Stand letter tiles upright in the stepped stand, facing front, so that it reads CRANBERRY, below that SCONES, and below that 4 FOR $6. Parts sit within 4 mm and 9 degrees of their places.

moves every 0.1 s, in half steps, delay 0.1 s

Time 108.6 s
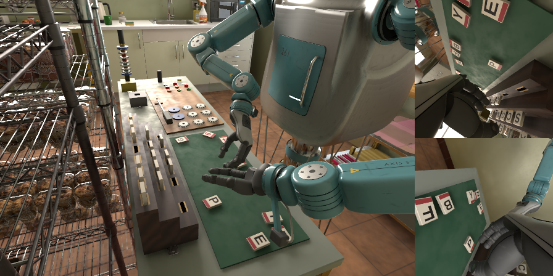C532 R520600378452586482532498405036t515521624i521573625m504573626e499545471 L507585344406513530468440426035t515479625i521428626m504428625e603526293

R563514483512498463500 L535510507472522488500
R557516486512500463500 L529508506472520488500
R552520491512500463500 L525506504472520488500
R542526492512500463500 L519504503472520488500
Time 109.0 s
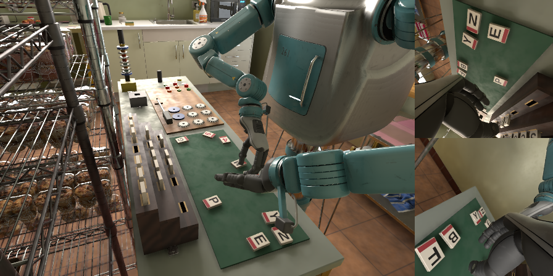C532 R535605375480598492532498405036t515521624i521573625m504573626e501546465 L515588345414530541451430448035t515479625i521428626m504428625e602519291

R532530494512500463500 L514502503473520486500
R518530496509500469500 L506500501477516488500
R507528499507500477500 L502500501482512491500
R502516501 L500500500
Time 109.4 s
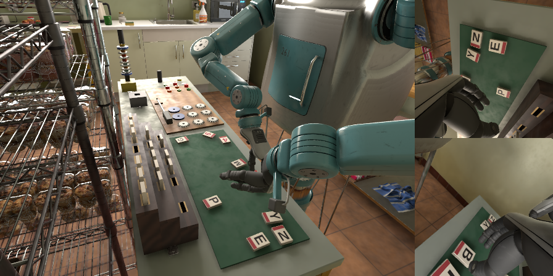C532 R539611375500600499531499405036t515521624i521573625m504573626e502546462 L517588346421543544441427465035t515479625i521428626m504428625e598517291

R500506500500500496500 L500500500496502498500
hold
hold
hold
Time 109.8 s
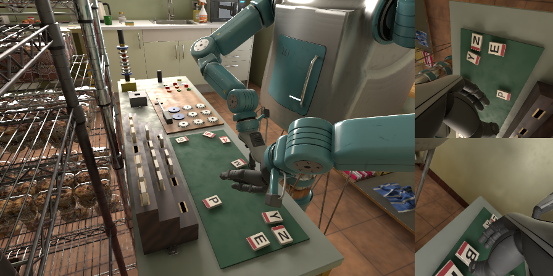C532 R539611375501600498531498405036t515521624i521573625m504573626e502546462 L517588346422544544440427466035t515479625i521428626m504428625e597517291

hold
R501514498
R499528497502500501500
R499530497
R500524500
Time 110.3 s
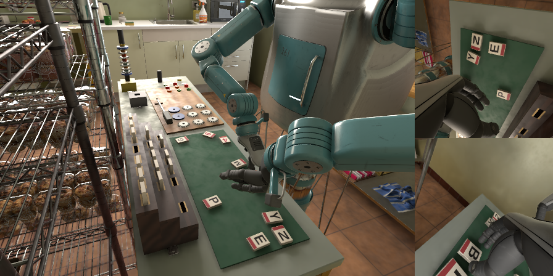C532 R539616375501600499531499405036t515521624i521573625m504573626e503548461 L517588346422544544440427466035t515479625i521428626m504428625e597517291

R502518501
R500512500
hold
hold
Rt500502501i500498501m500497500
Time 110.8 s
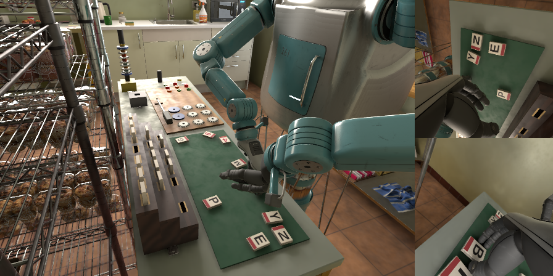C532 R539618374501600499532499405036t515521624i521572625m504573625e504549461 L517588346422544544440427466035t515479625i521428626m504428625e597517291

Rt500504501i500496501m500495500
Rt500504500i500495500m500495500
Rt500506500i500493500m500494500
Rt500506500i500493500m500494500
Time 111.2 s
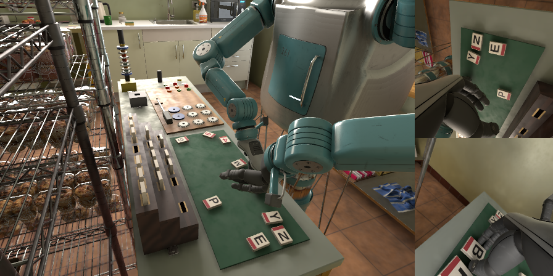C532 R539617375500600499531499405030t515523625i521568626m504568626e504549461 L517588346422544544440427466035t515479625i521428626m504428625e597517291

Rt500501500i500499500m500497500
Rt500505499i499497499m500499499
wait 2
R499504502i500497499
R499498502
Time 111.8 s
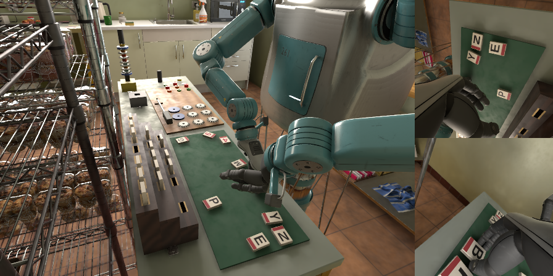C532 R539617374500600499532499405028t515523625i521567626m504567625e504549461 L517588346422544544440427466035t515479625i521428626m504428625e597517291

R499484502e490488502
R500468500
R500474500
hold
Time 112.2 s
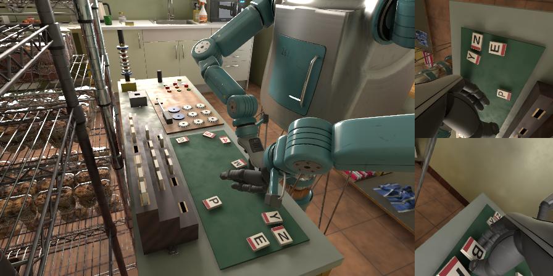C532 R539613375500600499531499405028t515523625i521567626m504567625e502546461 L517588346422544544440427466035t515479625i521428626m504428625e597517291

hold
hold
R500490500492494503500 L500500500496504498500t500501500i500498500m500498500
R496480503486488506500 L500500500491508495500
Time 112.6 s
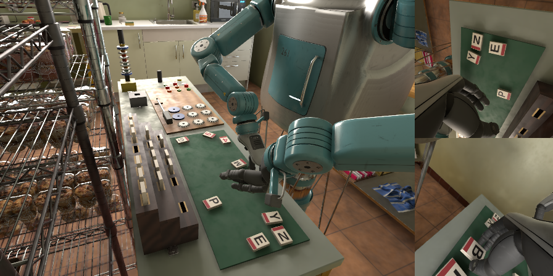C532 R539612374500600497533497406028t515523625i521567626m504567625e502546462 L517588346422544545440427467036t515479625i522428626m504428625e597517291

R490472506479484510500 L498500499484512492500
R485466508476480512500 L499500497480516490500
R474464511474480511500 L499502497480516490500
R466466514471480512500 L502504496480516490500
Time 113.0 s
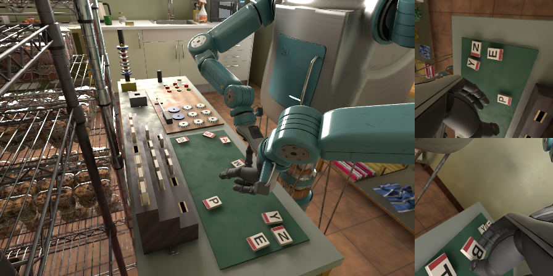C532 R536605375493598479546485413028t515523625i521567626m504567625e498543469 L517589345430555546432428483038t515479625i522427626m504426625e592517292

R459466515469482511500 L502506496480518490500
R452466515469486511500 L504506497480518490500
R442466517469488513500 L505508496481516488500
R434468518469490516500 L505510494481516488500
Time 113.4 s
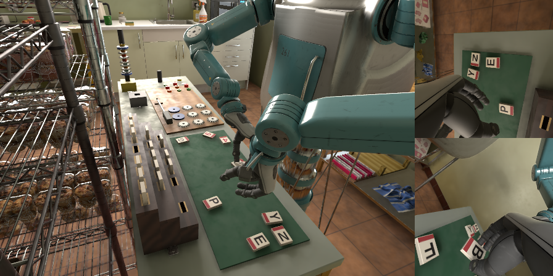C532 R523596378487588454559469425028t515523625i521567626m504567625e494536480 L518591344442568545425434504038t515479625i522427626m504426625e586516293

R426468518469492516500 L505510494480518490500e468490506
R419470517468496517500 L505510494480518490500
R416470515470500518500 L506510492480516490500
R417470513471504521500 L508512493483518489500
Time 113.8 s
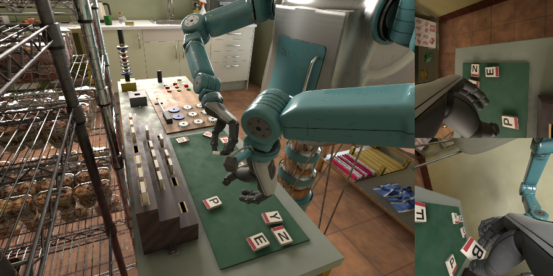C532 R508590381479575437564462433028t515523625i521567626m504567625e492529489 L520593343452577542423440521038t515479625i522427626m504426625e579515294

R418470510473508522500 L511512492483518489500
R420474506476512524500 L510514489482518491500
R425476502480516526500 L510512489482518491500
R434478497484518528500 L513512489481518488500
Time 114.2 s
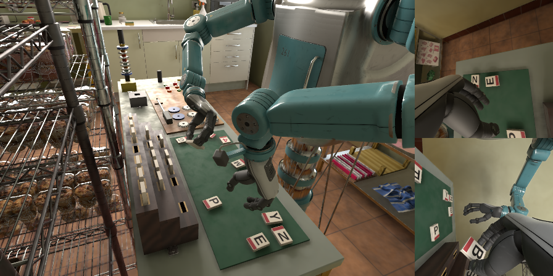C532 R489583382460556427566463435028t515523625i521567626m504567625e495534496 L523597340465586537423451541038t515479625i522427626m504426625e574515296

R439480496485520528500 L514512489481518488500
R447482493487522529500 L514512487482520491500
R453486491492522529500 L516512486484520492500
R458488490493522530500 L516510486482520491500
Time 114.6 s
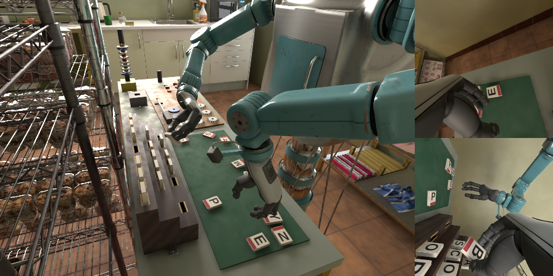C532 R478579381441541431563470429028t515523625i521567626m504567625e502546499 L526599337475592531426461555038t515479625i522427626m504426625e570515298

R463490488496522529500 L516510486482520491500
R465494489496522529500 L515512488484520492500
R468496488498522530500 L517512489485520490500
R472498488500522531500 L516512486484520492500
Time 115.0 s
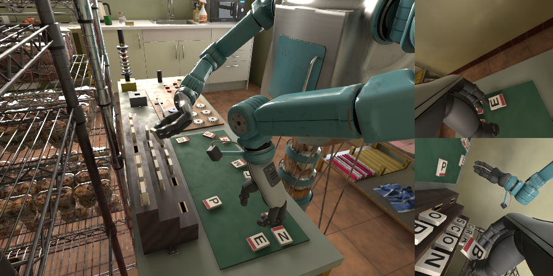C532 R469577378424524440557481420028t515523625i521567626m504567625e512559495 L530602334485596522433474570038t515479625i522427626m504426625e566516300

R474500489501522530500 L515514488484520492500
R477502488502520530500 L514516489484520492500
R479504489502520530500 L512518490484520492500
R479506489502520530500 L511520492483520494500
